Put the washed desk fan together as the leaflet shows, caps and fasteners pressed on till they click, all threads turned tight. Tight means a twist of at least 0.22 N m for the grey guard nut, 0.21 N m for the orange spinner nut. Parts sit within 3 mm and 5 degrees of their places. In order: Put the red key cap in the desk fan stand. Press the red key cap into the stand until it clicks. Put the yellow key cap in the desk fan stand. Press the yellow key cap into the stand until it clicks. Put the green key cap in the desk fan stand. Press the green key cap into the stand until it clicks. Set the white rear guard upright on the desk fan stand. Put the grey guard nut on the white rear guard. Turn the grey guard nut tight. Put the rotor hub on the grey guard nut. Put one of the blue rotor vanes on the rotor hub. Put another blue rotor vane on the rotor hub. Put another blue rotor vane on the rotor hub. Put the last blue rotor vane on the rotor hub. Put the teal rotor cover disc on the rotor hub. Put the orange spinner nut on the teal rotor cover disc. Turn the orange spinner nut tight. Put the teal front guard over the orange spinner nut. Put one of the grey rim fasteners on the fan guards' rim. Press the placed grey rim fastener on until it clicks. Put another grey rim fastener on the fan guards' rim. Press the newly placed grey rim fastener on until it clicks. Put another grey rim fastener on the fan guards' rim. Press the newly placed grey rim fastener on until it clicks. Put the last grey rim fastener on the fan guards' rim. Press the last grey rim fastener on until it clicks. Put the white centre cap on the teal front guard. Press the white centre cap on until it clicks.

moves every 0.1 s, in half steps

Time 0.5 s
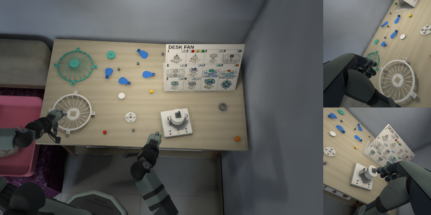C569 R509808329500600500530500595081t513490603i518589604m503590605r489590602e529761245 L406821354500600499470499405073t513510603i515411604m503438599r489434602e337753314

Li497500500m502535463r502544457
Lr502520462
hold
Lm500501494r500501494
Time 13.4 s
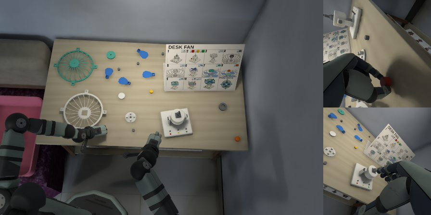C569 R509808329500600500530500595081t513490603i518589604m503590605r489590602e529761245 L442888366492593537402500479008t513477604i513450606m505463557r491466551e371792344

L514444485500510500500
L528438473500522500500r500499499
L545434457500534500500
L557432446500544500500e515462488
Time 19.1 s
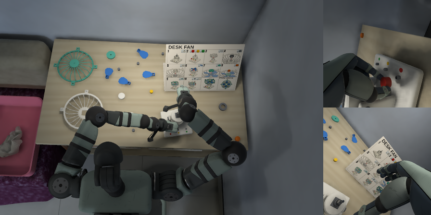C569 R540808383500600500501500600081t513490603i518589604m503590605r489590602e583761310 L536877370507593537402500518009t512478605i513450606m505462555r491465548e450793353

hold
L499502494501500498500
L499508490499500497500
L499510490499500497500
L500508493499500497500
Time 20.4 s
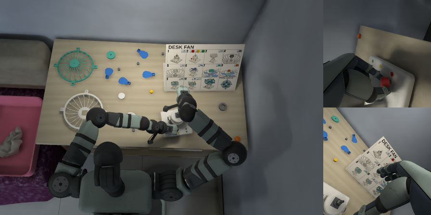C569 R540808383500600500500500600081t513490603i518589604m503590605r489590602e583761310 L537883368508593536402502518008t512477605i513451606m505462555r491465548e450799354

L499502497
hold
hold
L499490497t503492498i501505498
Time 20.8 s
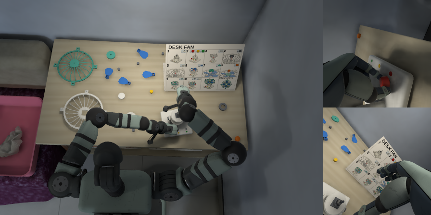C569 R540808383500600500500500600081t513490603i518589604m503590605r489590602e583761310 L537884368508593536402502518008t512477605i513452606m505462555r491465548e449800355

L499480497
L499480497
L497486498t501494499i500504499m500501501r500500501
hold
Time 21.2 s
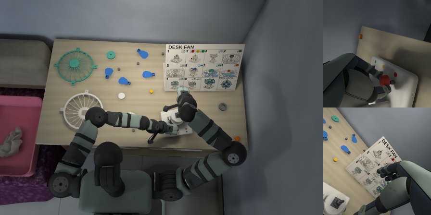C569 R540808383500600500501500600081t513490603i518589604m503590605r489590602e583761310 L537880368508593536402502518007t514476604i513451605m505463555r491465549e449798355

L498496499m500501502r500500502
hold
hold
L497500498510500495500
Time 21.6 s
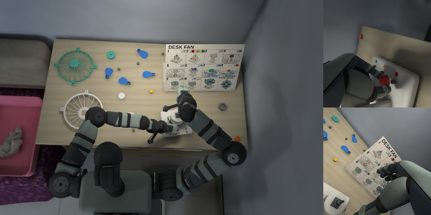C569 R540808383500600500501500600081t513490603i518589604m503590605r489590602e583761310 L537880368509592537402502518007t514476604i513450606m506464557r491465550e449798355

L495502497520500491500
L494502499523500489500
L496502500521500489500
L497504498518500490500
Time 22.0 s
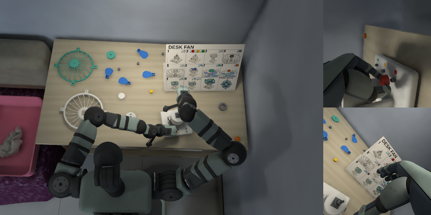C569 R540808383500600500500500600081t513490603i518589604m503590605r489590602e583761310 L536881368516585551402507519006t514476604i513450606m506464557r491465551e447798355

L497504498516500493500
L497502498509500496500
L498502499
L498502499
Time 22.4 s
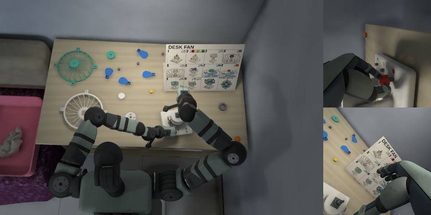C569 R540808383500600500501500600081t513490603i518589604m503590605r489590602e583761310 L536881369518581555402508519006t514476604i513450606m506464557r491465551e447799355

L498502499
L498506499
L499510497
L498510496
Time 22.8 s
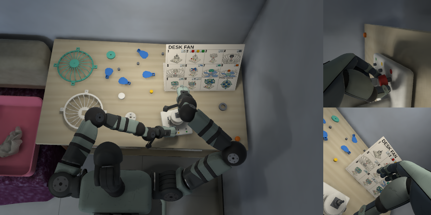C569 R540808383500600500501500600081t513490603i518589604m503590605r489590602e583761310 L536883369518581555402508519006t512475604i513451606m506464557r491465551e448800355

L498508496
hold
L499500497
hold
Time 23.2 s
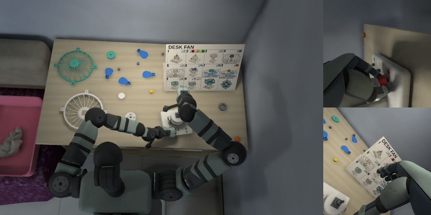C569 R540808383500600500500500600081t513490603i518589604m503590605r489590602e583761310 L536884369518581555402508519006t512476604i513451605m506464557r491465551e448801355

hold
Re499498502 L499498494533500488500t502494499i501505499e484542507
L500496493560500478500r500500499e485572505
L498498496544498485500t501494498i501506498m500499499e487562502
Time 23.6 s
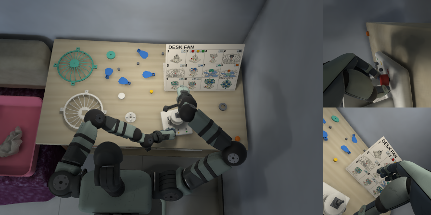C569 R540809383500600500500500600081t513490603i518589604m503590605r489590602e583761310 L536883369524563574403511522003t512475604i514454605m505464557r491465550e446808356

L502498501518498494500
L504500500t501494498r500500499e498520499
L503504499t501497500i500501500
L499508497r500500501
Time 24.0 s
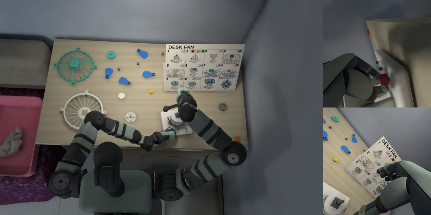C569 R540808383500600500500500600081t513490603i518589604m503590605r489590602e583761310 L537884370524560576403511522001t512474604i514457604m505463556r491465549e445813356

L499508497t502496500m500501501
L500506496i500502499
Lt502495499
Li501503499m500500499r500500499
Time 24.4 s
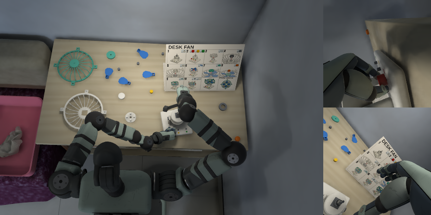C569 R540808383500600500500500600081t513490603i518589604m503590605r489590602e583761310 L537885370524560576403512522001t510474604i514458604m506464557r491465550e445814355

Lt503494499
L499500494i500502500
L499492494
L499482494i500502499m500499499
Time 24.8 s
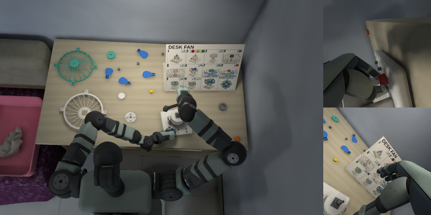C569 R540809383500600500500500600081t513490603i518589604m503590605r489590602e583761310 L537884370524560576403511522000t511473604i514458604m506463556r491465549e445813356

L500480496
L499484497t502494499i501504499
hold
Lt501497499i500501500
